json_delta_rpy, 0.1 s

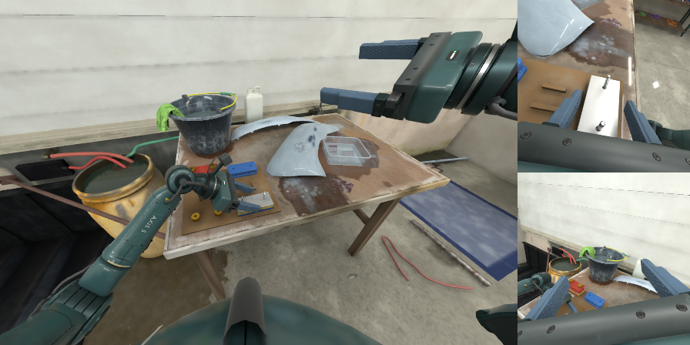R 409 -161 384, 74 66 -7, 63 -67 39, 110. L 462 -3 44, 19 -79 -58, -97 -23 0, 66. Base. Camera 114 -5 435, 77 -4 -64, -5 -100 0

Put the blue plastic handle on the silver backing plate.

{"left": {"position": {"x": 6.6, "y": 3.1, "z": 11.6}, "rotation": {"roll": 0.3, "pitch": 0.0, "yaw": 0.0}}}
